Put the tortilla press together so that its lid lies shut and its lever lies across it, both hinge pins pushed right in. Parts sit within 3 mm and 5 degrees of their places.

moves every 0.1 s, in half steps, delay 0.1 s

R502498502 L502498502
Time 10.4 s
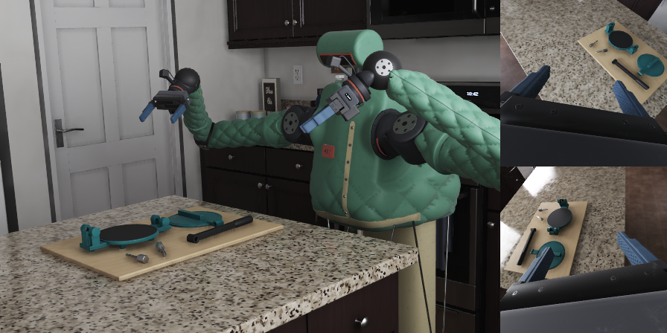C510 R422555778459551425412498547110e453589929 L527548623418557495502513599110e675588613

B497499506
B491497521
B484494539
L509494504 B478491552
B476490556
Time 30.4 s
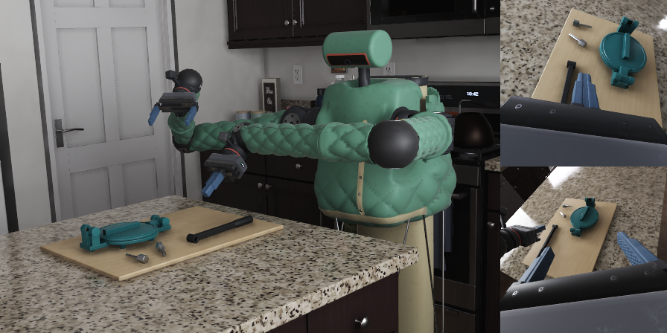C510 R434555756475551418404498528110e434587909 L464597686447559439425500566000e581558629

hold
L504500501500500500536
L516512501
L530528504
L540540504
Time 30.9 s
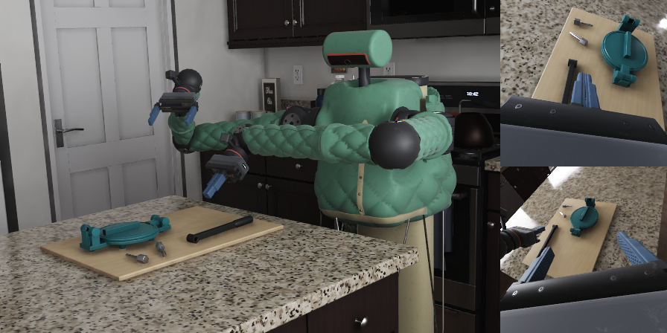C510 R434555756475551418404498528110e434588909 L466599686447559439425500566010e582558629

L543542507
L540538506
L534532505
L522520503500498500500e502508498
Le498502500
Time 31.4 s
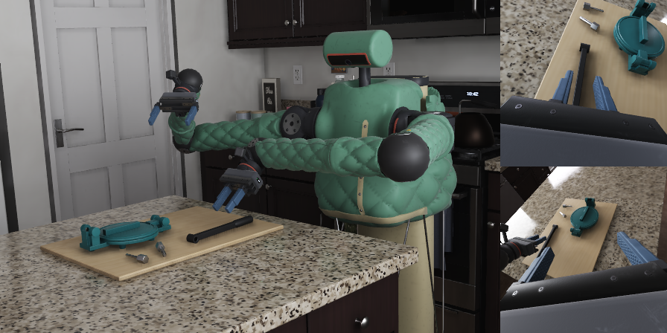C510 R434555756475551418404498528110e434588909 L475609688447559439425500566036e586565626

hold
hold
hold
hold
L502498500
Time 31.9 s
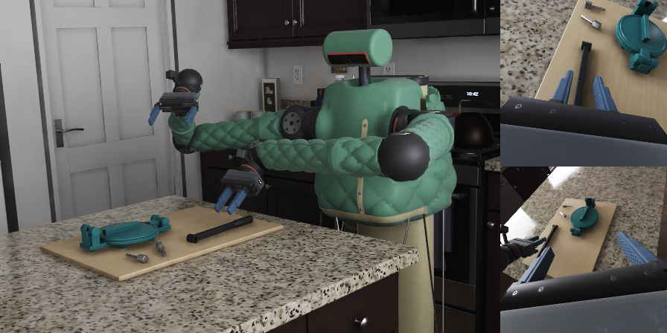C510 R434555756475551418404498528110e434588909 L475609688447559439424500565036e586565626

hold
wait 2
L504524501
L506548501500500502500
L504556501
L502542500e494524501
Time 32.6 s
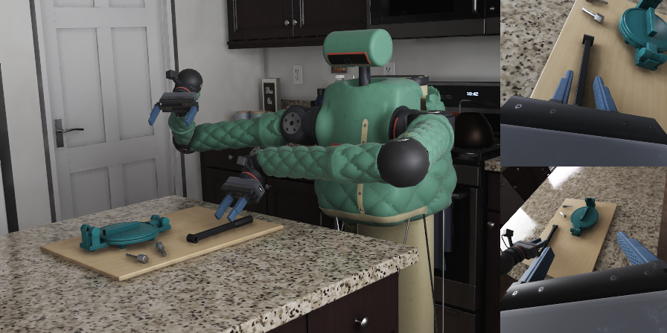C510 R434555756475551418404498528110e434588909 L476616688447559439424500565036e586568626

L504524501e496512501
hold
hold
L502498500500500500464
hold
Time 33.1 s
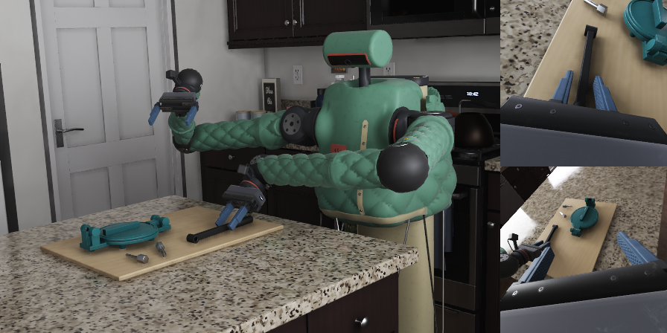C510 R434555756475551418404498528110e434588909 L476620688447559439424500565036e586571626

L502498500
hold
hold
hold
L504468501
L502438500
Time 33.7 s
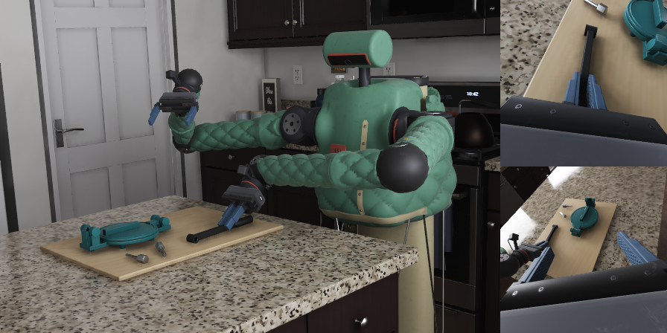C510 R434555756475551418404498528110e434588909 L476620688447559439424500566014e585571626

L494408499
L486400499e491448506
L460410496498502502500e480452510
L433428490498504502500e466462517
L411458486e450484524
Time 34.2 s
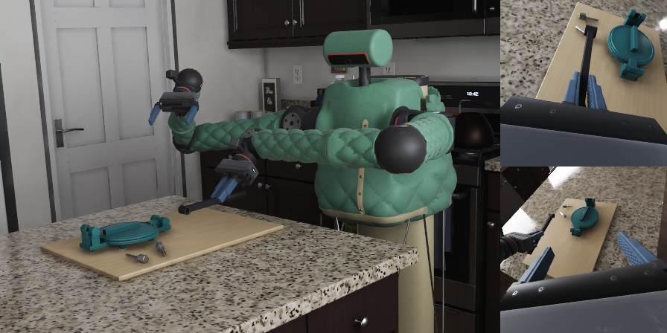C510 R434555756475551418404498528110e434588909 L469600687447559439425500566014e584561627

L403478484500504502500e448498524
L401492483e443504527
L402494481500504502500e441506530
L401494483500504502500e440506532
L399494483500506502500
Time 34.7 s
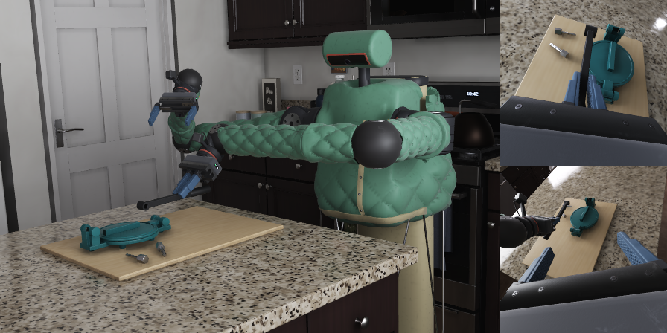C510 R434555756475551418404498528110e434587909 L444596683445559441427500568014e572558633

L401494485
L403496484500504502500
L413502486498504502500
L429510487498504502500
L453520492
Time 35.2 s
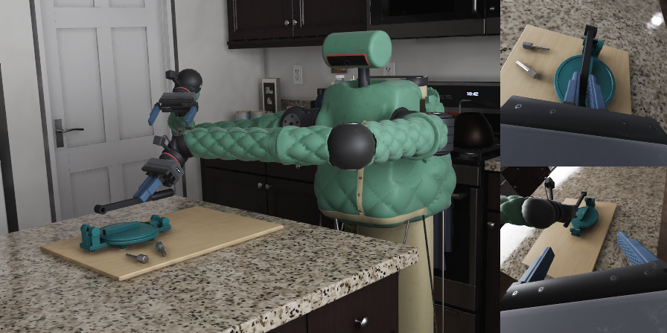C510 R434555756475551418404498528110e434587910 L419597679443559443430500571014e559560641

L477528495500502502500e476520515
L494522499
hold
hold
hold
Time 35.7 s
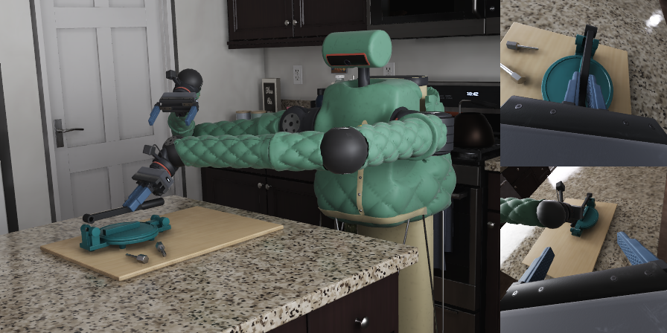C510 R434555756475551418404498528110e434587910 L413602678442559444430500572014e555562644

L502498502
L502500502
hold
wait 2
L506496501
L506498499
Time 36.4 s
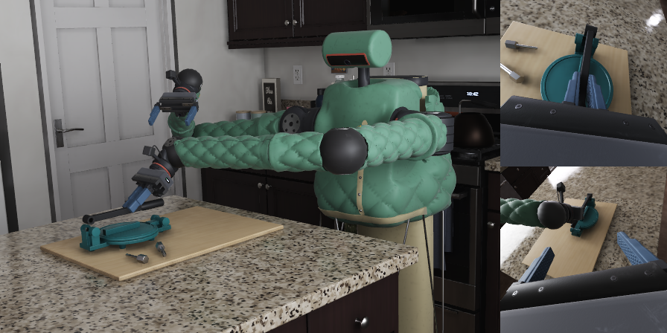C510 R434555756475551418404498528110e434587910 L413603678442559444430500572014e554563644

hold
hold
hold
L502502500
L502510500
L502516500
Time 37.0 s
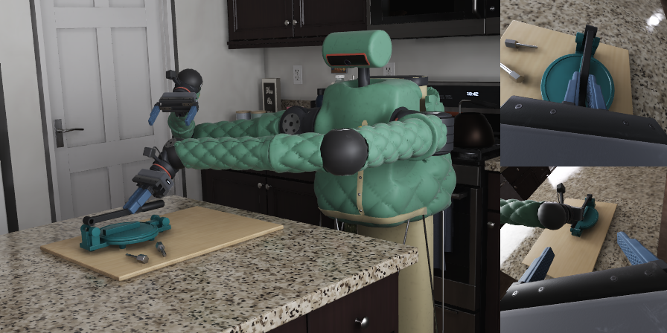C510 R434555756475551418404498528110e434587909 L413604678442559444430500572014e554563644

L504516501
L504514501
L504510501
L504506501
L504504503
